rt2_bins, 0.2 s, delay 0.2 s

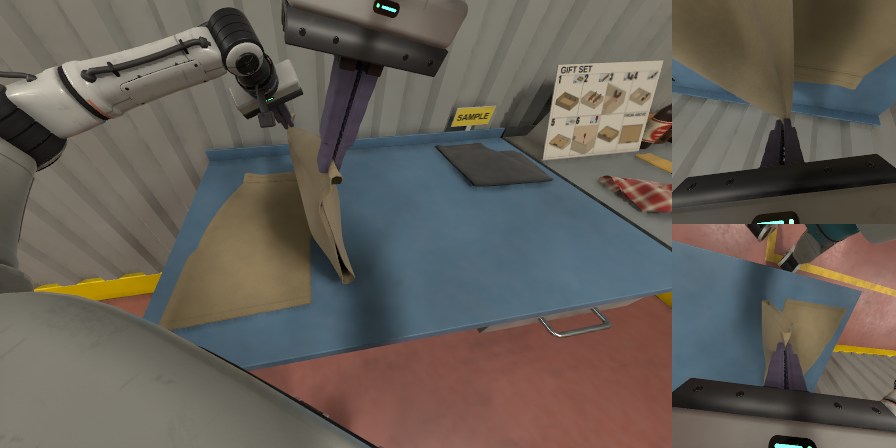R 374 145 1103, 4 29 -96, -60 77 21, 3. L 638 392 1016, 67 23 -70, -58 75 -31, 3. Base. Head 24 46. Camera 144 33 1251, 64 28 -72, 41 -91 0

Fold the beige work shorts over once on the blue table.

0 131 121 128 128 128 123 254 135 115 128 128 129 122 253 128 128 134 128 128
